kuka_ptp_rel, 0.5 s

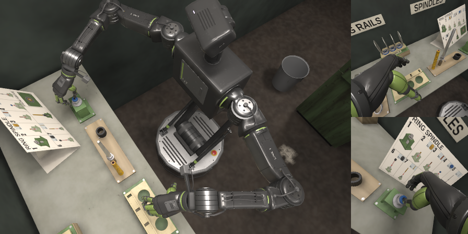R joints 83 68 -85 99 72 -55 28, 540 -341 957, 0 1 -100, 99 15 0, 32, tips 15 23 124, 24 70 126, 6 70 125, -10 41 64, -22 40 58. L joints 86 77 -68 111 101 -63 32, 457 267 1090, -8 -43 -90, -98 18 0, 96, tips 15 12 123, 21 -106 124, 4 -106 125, -13 -107 122, -28 -104 102. Torso joints 414. Base. Camera 513 366 2005, -28 -30 -91, -80 60 5

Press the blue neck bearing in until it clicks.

R: PTP_REL {A1 -0.91, A2 -1.33, A3 -0.10, A4 -1.88, A5 -0.42, A6 1.02, A7 -0.33}
R: GRIP(31.5)
R: SET_ring({ring_x 0.0, ring_y -1.2, ring_z 1.5})
R: SET_little({little_x 0.1, little_y 0.0, little_z 1.2})
L: PTP_REL {A1 0.01, A2 0.08, A3 0.02, A4 0.08, A5 0.03, A6 0.01, A7 0.01}
